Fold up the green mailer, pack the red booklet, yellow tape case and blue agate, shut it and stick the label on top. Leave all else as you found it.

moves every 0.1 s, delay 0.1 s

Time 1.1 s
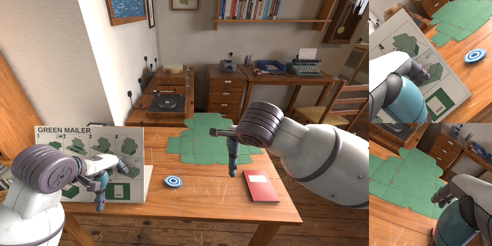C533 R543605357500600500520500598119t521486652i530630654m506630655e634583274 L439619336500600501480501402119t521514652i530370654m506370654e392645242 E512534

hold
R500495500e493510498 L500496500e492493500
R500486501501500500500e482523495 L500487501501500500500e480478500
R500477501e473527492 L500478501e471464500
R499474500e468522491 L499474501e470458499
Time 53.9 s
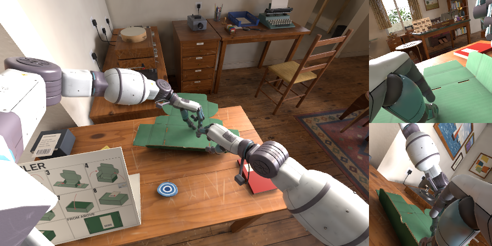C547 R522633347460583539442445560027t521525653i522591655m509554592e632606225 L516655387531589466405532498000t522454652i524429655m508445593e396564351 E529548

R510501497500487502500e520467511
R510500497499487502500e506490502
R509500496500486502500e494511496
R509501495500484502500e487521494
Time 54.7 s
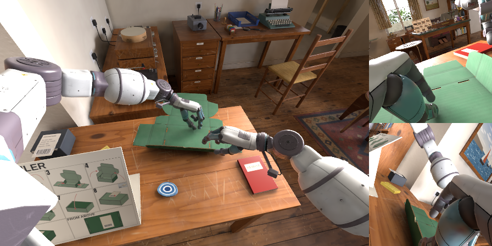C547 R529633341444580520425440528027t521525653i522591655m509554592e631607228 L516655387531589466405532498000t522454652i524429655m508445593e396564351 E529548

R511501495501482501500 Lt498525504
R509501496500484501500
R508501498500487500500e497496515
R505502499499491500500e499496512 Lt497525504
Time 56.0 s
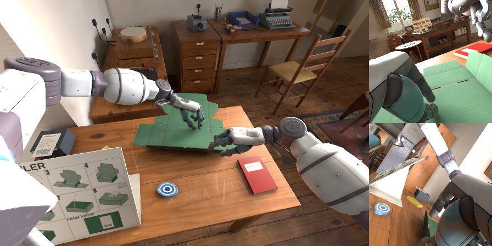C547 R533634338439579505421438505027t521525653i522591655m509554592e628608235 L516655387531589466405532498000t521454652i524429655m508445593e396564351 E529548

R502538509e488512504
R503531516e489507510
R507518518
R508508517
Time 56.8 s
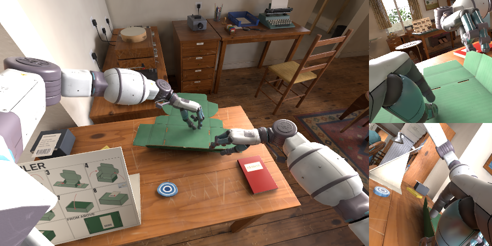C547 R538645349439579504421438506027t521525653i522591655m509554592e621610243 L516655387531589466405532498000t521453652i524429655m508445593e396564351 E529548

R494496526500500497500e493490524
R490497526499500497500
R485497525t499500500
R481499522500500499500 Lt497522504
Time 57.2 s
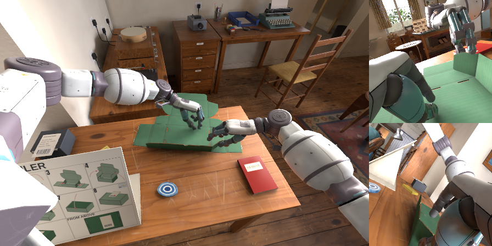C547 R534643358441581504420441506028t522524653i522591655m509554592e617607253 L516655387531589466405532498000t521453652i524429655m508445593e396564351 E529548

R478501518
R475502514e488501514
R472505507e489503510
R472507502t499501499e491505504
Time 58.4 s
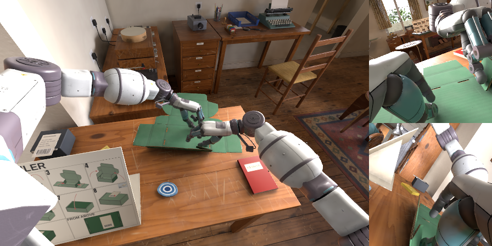C547 R513646357442581504419441505027t520525653i522591655m509554592e610612256 L516655387531589466405532498000t521453652i524429655m508445593e396564351 E529548

R506472497t502500500e515487498
R507468493e517487495 L500517495500500500500
R508469490e517488493 L499516493505500500500
R512474492499500499500 L499516491510500500500
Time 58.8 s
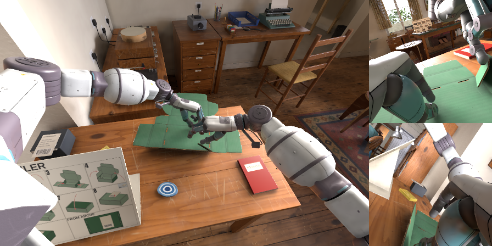C547 R515634354442581505419442505027t522525653i522591655m509554592e617607254 L516655386531590468405532499000t521453652i524429655m508445593e395564350 E529548

R528485505499500496500 L499516490514500499500
R544495518499500492500 L499516491514501499500
R554501526499500490500t499500500e513473512 L499516491514501499500
R555503526499500489500e512472514 L499516492514501499500
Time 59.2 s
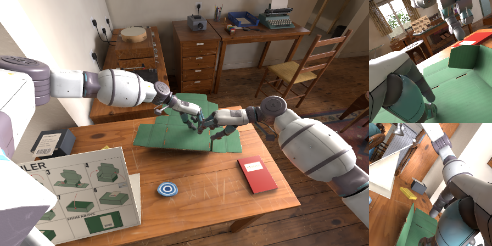C547 R530630358449586504414449506027t522525653i522591655m509554592e622599256 L516655385532594487406533506000t520453652i524429655m508445593e389561348 E529548

R554505525499500490500e509475513 L499517491514500499500
R552511523499500491500e504482512 L499517491514500499500t499523504
R549519521e499490509 L499517492515500499500
R544526518e495498507 L499517493513500499500t502523505
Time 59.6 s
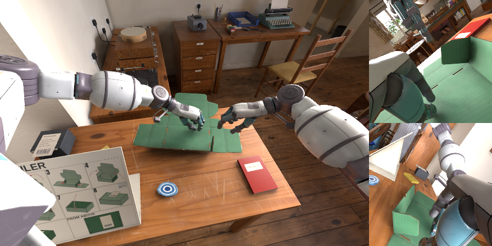C547 R552633367459591503409459506027t521525653i522591655m509554592e624592261 L516655383533594507406532513000t518453652i524429655m508445593e384559346 E529548

R536530513499500501500e493504505 L499517496508500499500
R528528510500500502500 L499517498t504523505
R520523508500500502500 Lt505523504
R514516506500500501500 Lt506524504
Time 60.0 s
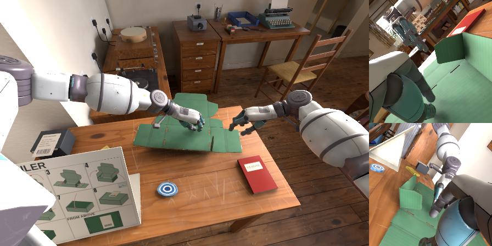C547 R564643370457590503410457506027t521525653i522591655m509554592e621594262 L516655382534593515406532515000t517453652i524429655m508445593e382559345 E529548

R507509505
R503505503 Lt507524504
Lt507525505
hold
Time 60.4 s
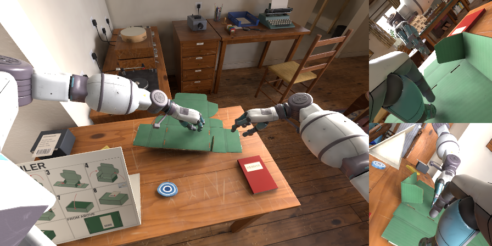C547 R566645371457590503410456506027t521525653i522591655m509554592e620594263 L516655383534593515406532515000t518453652i524429655m508445593e382559345 E529548

Lt508525505
R502510501
R504522501
R503529501 Lt509525504
R500526502
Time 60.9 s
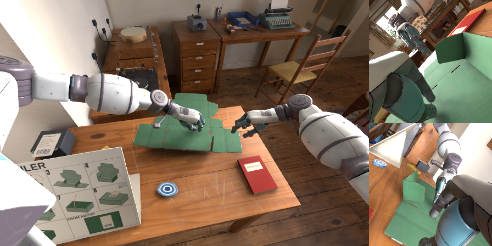C547 R567650370457590503410456506027t521525653i522591655m509554592e618597263 L516655383534593515407532515000t518453652i524429655m508445593e382559345 E529548

R494517503e495504502 Lt509525505
R489508503t500499500e498501502 Lt509525505
R485506503 Lt509525505
R483506503 Lt510525504
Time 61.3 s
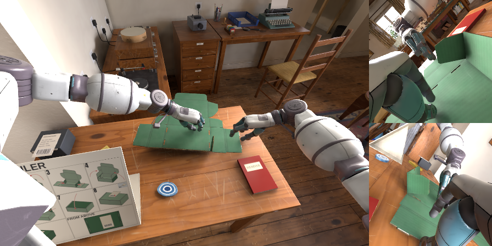C547 R564654371457590503410457506025t521527652i522591655m509554592e617597264 L516655383534593515407532515000t518454653i524429655m508445593e383559345 E529548

R486505503t500497501
R490507502
Lt511524504
Rt500506500 Lt511524505
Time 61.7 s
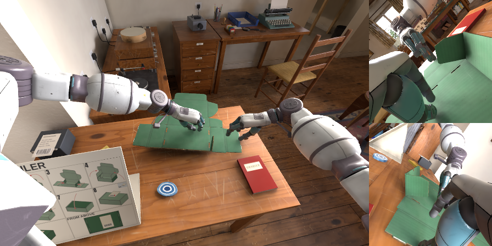C547 R561653371459591503409459507033t522519653i522591655m509554592e617597264 L516655383534593515406532515000t518455652i524429655m508445593e382559345 E529548

Rt500507500
Rt499508500 Lt512524505
R497508501500500505500t499510500 L498516499
R499506501500500507500t499510500 L498515499
R500504501500499509500t499511499
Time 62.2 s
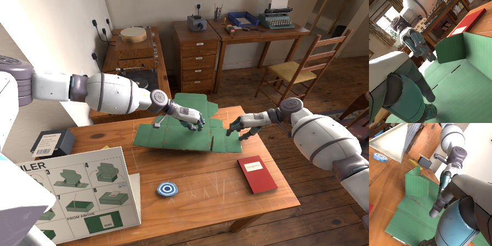C547 R562652371458591504410458507032t521520654i522591655m509554592e617598264 L516655383534593515407532515000t519454653i524429655m508445593e382559345 E529548

R498501502500499509500t500510499
R497497502501500509500t500510499
R496492502501500509500t500511499
R494488502t500513498
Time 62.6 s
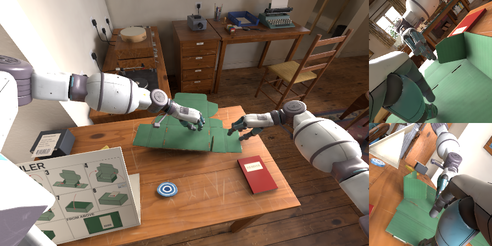C547 R562651370450586504414449507032t521520654i522591655m509554592e616600262 L516654383534593515407532515000t520454653i524429655m508445593e382558344 E529549

R490485503t500514498
R487485503500499502500t500515497e502495502
R485485503t500516497 Lt510522503
R484487503t500516497
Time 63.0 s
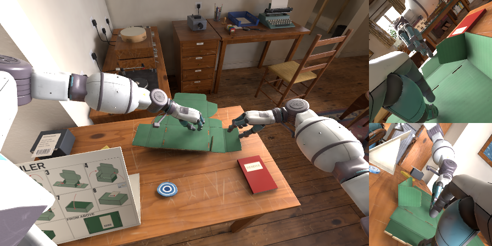C547 R561645371447585505415447507030t522522653i522591655m509554592e618598263 L516654383534593515406532515000t520456654i524429655m508445593e382558345 E529548

R486490503499499500500 Lt510520503
R498496502499499496500t500513498
R512503501499499494500t500510499 Lt510518503
R523515500500500495500t500499501
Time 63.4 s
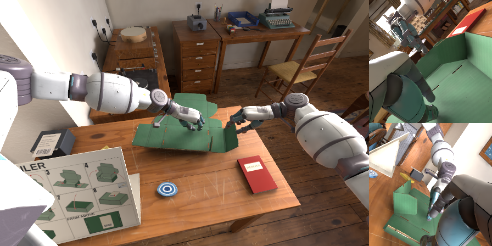C547 R559641371451587504413451506018t521535651i522591655m509554592e620595263 L516654383534593515406532515000t520456653i524429655m508445593e382558345 E529548

R524525500500500497500t500491502 Lt509519504
R515532500t500490502e495505501
R504529502t500493501e493505503 Lt509518504
R499520502t500496500 Lt509517504
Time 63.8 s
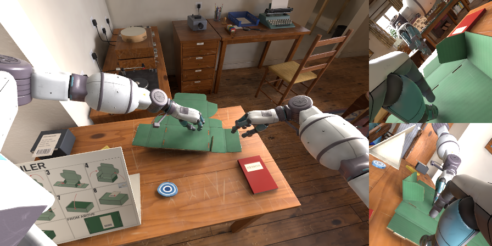C547 R566650370454589504411454506025t521527653i522591655m509554592e618596263 L516654383534593515406532515000t520456653i524429655m508445593e382558345 E529548

Lt508517504
Lt508517504
hold
hold
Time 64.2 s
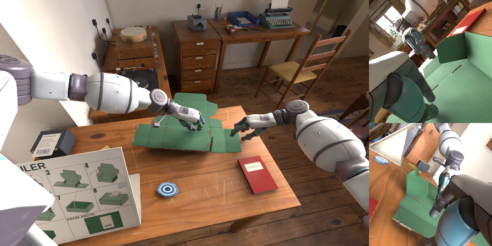C547 R566653370455589504411454506028t521524653i522591655m509554592e618597263 L516654383534593515406532515000t520455653i524429655m508445593e382558345 E529549

Lt508517503
R498502502
R490502502 Lt508516503
R483501502
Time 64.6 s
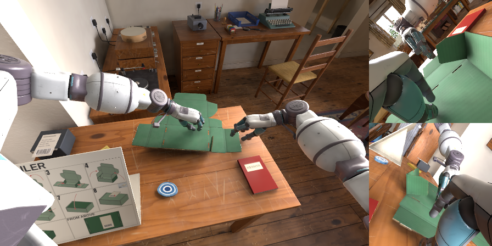C547 R565653370455589504411455506028t521524653i522591655m509554592e618597263 L516654383534593515406532515000t520455653i524429655m508445593e382558344 E529549

R484496502
R489490502
R489486502t501507500
R485483503t502510500 Lt507515503
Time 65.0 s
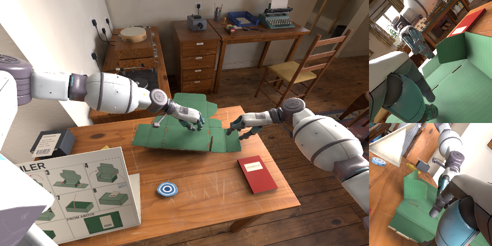C547 R560649370455589504411455506036t520516654i522591655m509554592e618597263 L515654383534593515406531515000t520456653i524429655m508445593e382558345 E529548

R480481503499500502500t502512499
R475479503499500503500t502515499e501497502
R469479503t502517499e500497503 Lt508514503
R465480504t502515499e497498505
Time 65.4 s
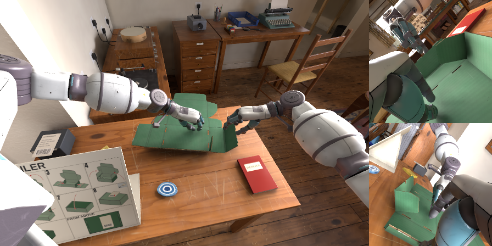C547 R552639371455589504411454507027t520525653i522591655m509554592e619595264 L515654383534593515406531515000t520455653i524429655m508445593e382558345 E529548

R465481504e495499506 Lt508514504
R467482504e495498507
R469486503500500501500t501501500e494499507
R470490504t501500500e493500507
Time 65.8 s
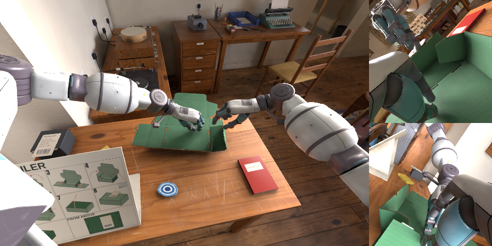C547 R539631372454589503412454507021t522531653i522591655m509554592e618594267 L516655383534593515406532515000t520454653i524429655m508445593e382558344 E529548

R474494504t501498500
R483498503t501498500
R508503501t501498500
R532507500t501498500
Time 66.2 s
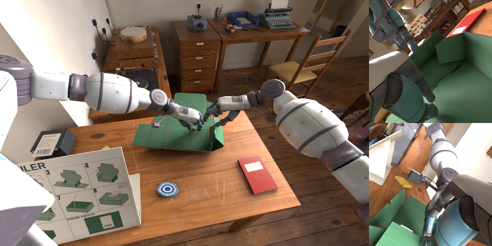C547 R533629372454589504412454506024t522528653i522592655m509554592e616594268 L516655383534593514406532515000t520454653i524429655m508445593e383558344 E529548

R549509499e514498488
R551507500t500498500e513495490
R550500505499500502500t500498500e509492496
R542493515498500503500t499498500e500488509 Lt508516503
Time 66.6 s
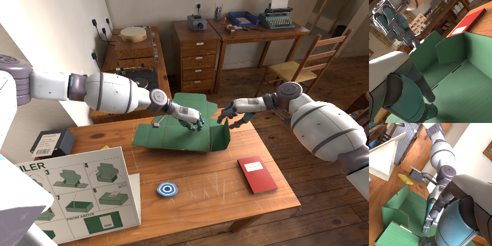C547 R552630372452588504412452507027t522525653i522591655m509554592e621592264 L515654383534593515406532515000t520455653i524429655m508445593e382558345 E529548

R524494533495500501500
R506498549492499498500
R493502553492499496500
R491504549493500496500 Lt508514503
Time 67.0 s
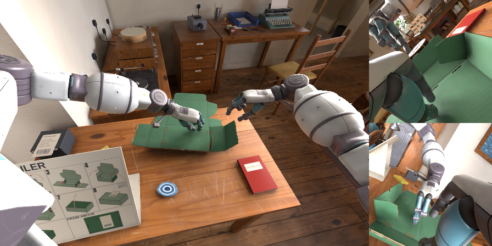C547 R558629386452588496413453510028t522524653i522591655m509554592e608584281 L516654383534593515406532515000t520455653i524429655m508445593e382558344 E529548

R490511539494500496500
R486522529
R482532519498500497500
R482535512499500498500
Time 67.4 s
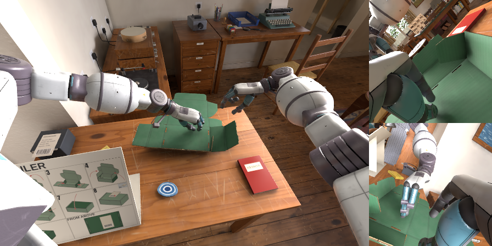C547 R553636397454588491411456513028t522524653i522591655m509554592e587577298 L516655383534593515406532515000t520455652i524429655m508445593e382558344 E529548

R486528508
R490522505
R494515503e470491513 Lt508515504
R496508503e481493508
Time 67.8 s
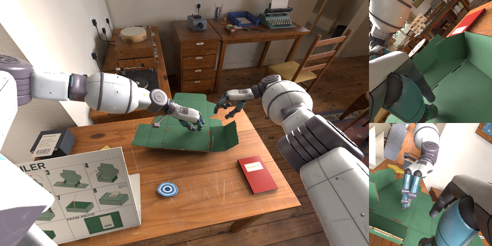C547 R548644399455589491411456513028t522524653i522591655m509554592e572574304 L516654383534593515406532515000t520455653i524429655m508445593e382558344 E529548

Re494498502
hold
hold
R502507503502501500500e517512491
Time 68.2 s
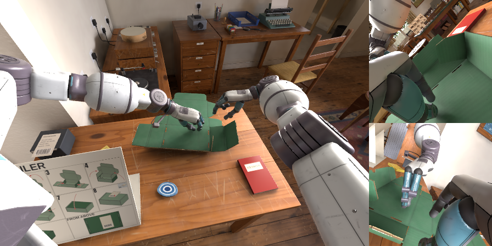C547 R548644399455589491411457513028t522524653i522591655m509554592e570574305 L515654383534593515406532515000t520455653i524429655m508445593e382558344 E529548

R503511501504502500500e539527477
R504514498505502500500e544530472
R504512497505502500500e535523476
R502512498505502500500e525517482
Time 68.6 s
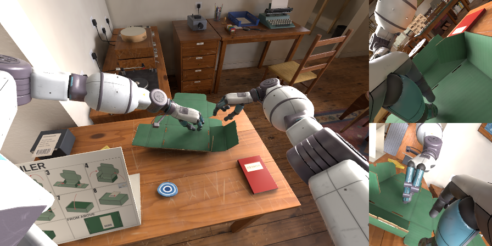C547 R548648399456590497411457512028t522524653i522591655m509554592e583583297 L515654383534593515406532515000t520455653i524429655m508445593e382558344 E529548

R501514499504502500500
R500516500503501500500
R498517501
R493513502
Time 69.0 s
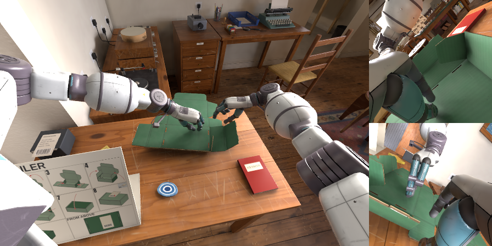C547 R549653398457590502411457511027t522526653i522591655m509554592e587587293 L515654383534593515406532515000t520455653i524429655m508445593e382558345 E529549

R488507503
R484507503t499498501
R484506503
R488506502t499498501
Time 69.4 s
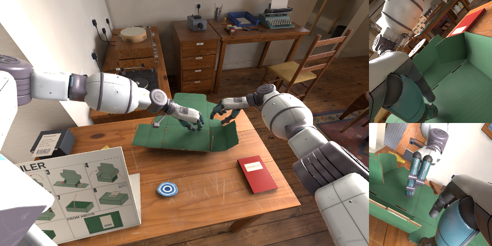C547 R545653399458591502410458512030t522522653i522591655m509554592e586588294 L515654383534593515406532515000t520455653i524429655m508445593e382558345 E529549

R491508502500500502500
Rt499505500 Lt509514503
Rt499506500
Rt499508500
R496509502500500504500t499509500
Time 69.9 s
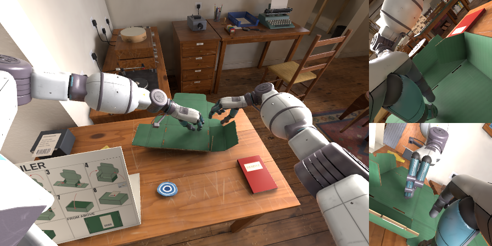C547 R544652399459591502410459512033t522519654i522591655m509554592e587588293 L515654383534593515406531515000t519455653i524429655m508445593e382558345 E529548

R498507501500500505500t499510499 Lt509514503
R499505501501500507500t499511499
R499502502501500509500t499511499
R498498502501500510500t499511499
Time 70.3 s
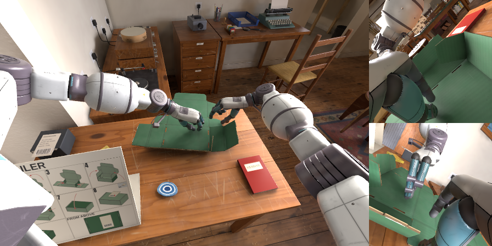C547 R544652398455589503411455512031t522521654i522591655m509554592e587589293 L515654383534593515406531515000t520455653i524429655m508445593e382558345 E529549

R497494502501499510500
R496489502501499508500t499513498
R492485502t499514498
R488484503t499516498
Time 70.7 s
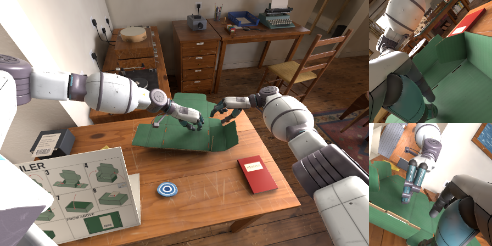C547 R545648398447585503416447512033t521519654i522591655m509554592e587589292 L515654383534593515406532515000t520455653i524429655m508445593e382558344 E529549

R483483503498499502500 Lt509514503
R478484504496498501500t499517497
R472486505495498500500t500518497e492492509
R466492506494497500500t501517497e484490513 Lt509512503
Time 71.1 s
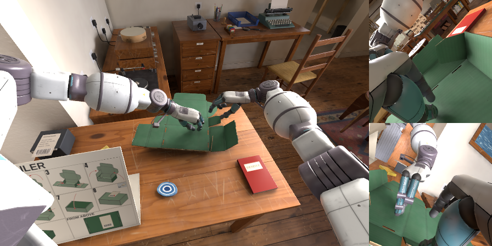C547 R540640399448586501415449513029t521523653i522591655m509554592e588587293 L515654383534593515406531515000t520456653i524429655m508445593e382558345 E529548

R463499506493497500500e476490516
R465505506494498500500t500501500e475492515
R472509505t500494502e482494510
R478514503499499500500t500491502e486497507
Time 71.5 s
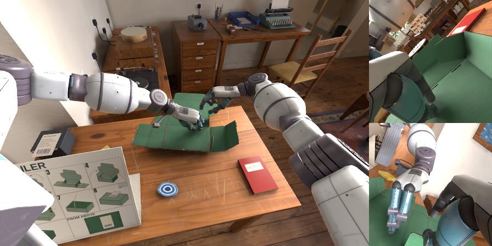C547 R528638400450586492414451514012t521540650i522591655m509554592e581583298 L516655383534593514406532515000t520453652i524429655m508445593e383558344 E529549

R482517503500500499500t500488503e488500506 Lt509515504
R485519503500500500500t500484503e486503504
R489522503500501502500t500480504
R493524502500501504500t499477504
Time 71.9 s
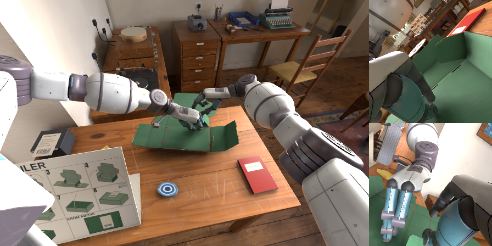C547 R519642401450586492414451513011t522541650i522591655m509554592e575583300 L516654383534593515406532515000t520454653i524429655m508445593e383558345 E529548

R497523501t499474504
R496514502500500503500
R497510502500500503500 Lt509515503
R500503502t500498500
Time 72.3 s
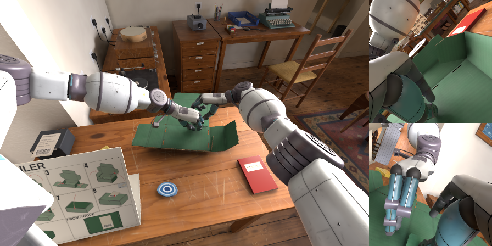C547 R517649401446584493416447514036t521517654i522592655m509554592e567584302 L515654383534593515406532515000t520455653i524429655m508445593e382558344 E529549

R504491502499500498500t500501500
R512479500499499496500t500503500
R523469499500499495500t500504500 L502515497
R530469498500499495500t500506499 L504509497t508515504
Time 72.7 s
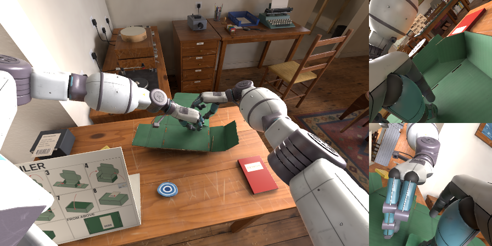C547 R520643400449585492414450514034t521518654i522592655m509554592e577583299 L515654383534593514406532515000t521454652i524429655m508445593e382558344 E529549

R530472499501500494500t500505499 L507498497
R523478499501500493500t500504499 L507487497
R513482499501500493500t500502500 L504479497t507509502
R501488496501499494500 L487470498497500499500t499497500
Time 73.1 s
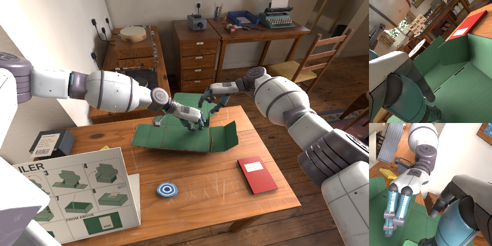C547 R530632399457590493410458513028t522524653i522592655m509554592e589578295 L517651381534593513406532515010t528467656i524429655m508445593e382554344 E529549

R492493493501499496500 L461464496492500498500t494489498
R488498491501499497500 L440460497488499497500t494489497
R487500490501499497500e512500494 L432459497487499497500t496493498
R489500492e509499495 L446467497489499498500
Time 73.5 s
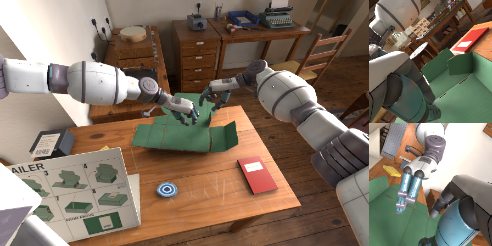C547 R528630397463593494408463511028t522524653i522592655m509554592e594577293 L502636380536593504407536511000t522457654i524429655m508445593e366548333 E529548

L472483498
L494496499
hold
hold
